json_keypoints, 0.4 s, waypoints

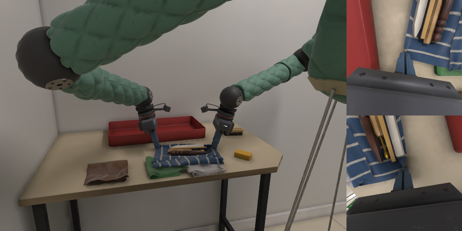R 541 -30 22, 18 20 -96, 76 -65 1, 3. L 701 146 22, -18 -20 -96, -77 64 2, 2. Base. Camera -55 697 417, 73 -62 -28, -65 -76 0
{"right": {"points": [519.4, -54.2, 137.7, 532.4, -22.7, 22.1, 549.6, -37.3, 22.2]}, "left": {"points": [722.5, 169.5, 137.6, 692.0, 153.0, 22.2, 709.3, 138.8, 21.8]}, "base": [0.0, 0.0, 0.000]}

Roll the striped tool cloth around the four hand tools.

{"right": {"points": [524.5, -65.2, 139.5, 543.2, -27.6, 26.7, 558.8, -40.1, 26.9]}, "left": {"points": [733.4, 178.7, 139.1, 698.5, 153.5, 26.7, 714.3, 141.3, 26.3]}, "base": [-0.1, 0.0, 0.000]}
